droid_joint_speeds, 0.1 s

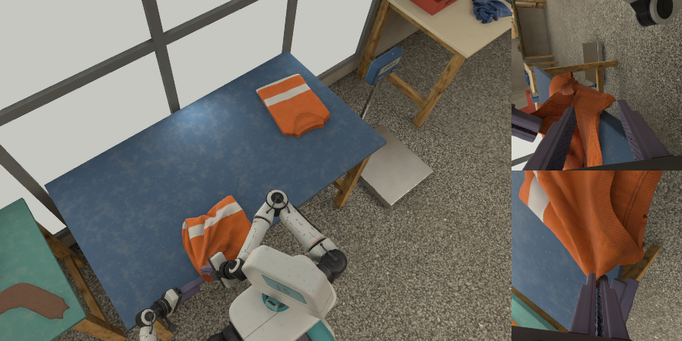R joints 88 1 -87 122 -127 92 -156, 356 123 102, 51 32 -80, -85 3 -53, 4. L joints -10 56 0 118 -68 69 -158, 340 169 22, 7 -88 -47, -9 46 -88, 59. Torso joints 274. Base. Camera -87 248 1684, 38 -31 -87, -59 -80 3

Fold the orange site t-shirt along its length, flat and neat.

[-0.01, -0.06, -0.14, 0.02, -0.12, 0.00, 0.06, 0.97, -0.15, 0.07, 0.22, -0.08, 0.14, 0.11, -0.13, 0.49, 0.001, 0.000, 0.000, 0.00]
